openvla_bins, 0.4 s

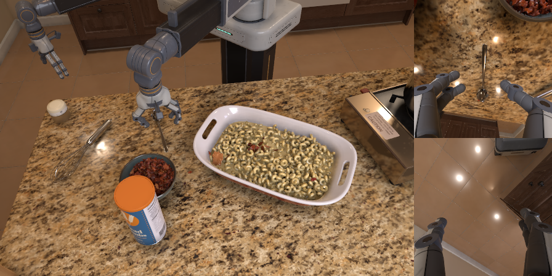R -633 -292 1385, 6 65 76, 75 47 -46, 126, tips 0 -75 146, 12 74 147, -12 74 147. L -143 -50 1006, 3 55 84, -96 24 -13, 65, tips 0 39 141, 12 -49 146, -12 -38 142. Camera 1712, -6 -65 -76

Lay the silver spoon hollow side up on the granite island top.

128 128 128 128 128 128 255 128 128 128 128 128 128 128 128 128 128 121 119 128 128 128 123 128 123 128 128 132 129 128 132 128
